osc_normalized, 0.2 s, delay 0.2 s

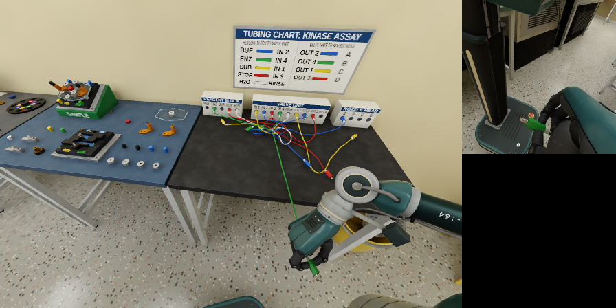R 180 -219 58, -40 -7 -92, -3 100 -7, 0, tips 18 36 106, 19 57 106, 6 45 63, -10 43 56, -22 42 51. Base. Head -12 46. Camera 131 -21 532, 68 -14 -72, -20 -98 0

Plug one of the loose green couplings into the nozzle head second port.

[0.000, 0.000, 0.000, 0.000, 0.000, 0.000, 1.00, 0.000, 0.000, 0.000, 0.000, 0.000, 0.000, 0.000, 0.000, 0.000, 0.000, 0.000, 0.000, 0.000, 0.000, 0.000, -0.039, 0.010, 0.001, 0.000, 0.000]
